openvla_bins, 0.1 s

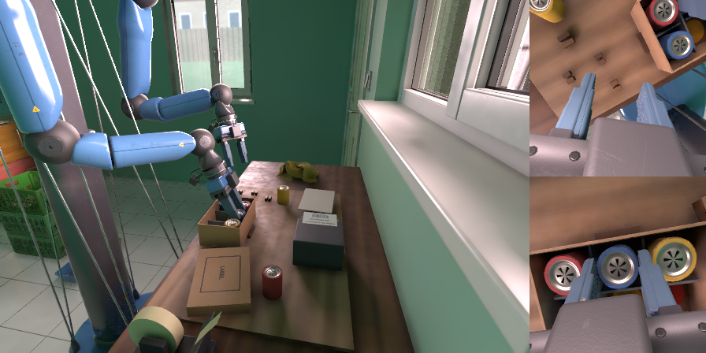R -81 103 817, 41 87 27, -20 38 -90, 44. L -94 -51 946, 23 97 11, -79 25 -57, 46. Base. Camera 1282, -1 -92 -38

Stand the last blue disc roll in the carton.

128 128 128 128 128 128 156 128 128 128 128 128 128 126 128 128 128
